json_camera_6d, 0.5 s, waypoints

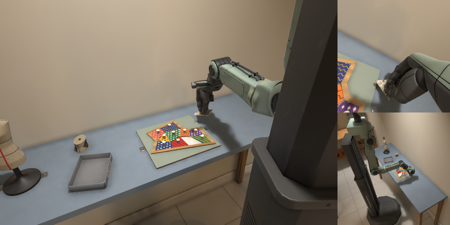R 160 -17 948, 5 86 51, -16 -50 85, 4, tips 19 43 149, 31 66 150, 8 67 150, -13 48 77. Base. Camera 552, -5 -86 -51
{"arm": {"position": [0.160, -0.017, 0.948], "rotation": [-0.986, 0.126, -0.108, -0.157, -0.495, 0.855], "gripper": 0.004, "thumb": [0.019, 0.043, 0.149], "index": [0.031, 0.066, 0.150], "middle": [0.008, 0.067, 0.150], "ring": [-0.013, 0.048, 0.077]}, "base": [0.000, 0.000, 0.000]}

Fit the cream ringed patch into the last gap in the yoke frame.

{"arm": {"position": [0.104, 0.029, 0.877], "rotation": [-0.904, -0.181, 0.387, 0.425, -0.478, 0.769], "gripper": 0.001, "thumb": [0.020, 0.045, 0.148], "index": [0.031, 0.065, 0.150], "middle": [0.008, 0.066, 0.150], "ring": [-0.013, 0.048, 0.077]}, "base": [0.000, 0.000, 0.000]}
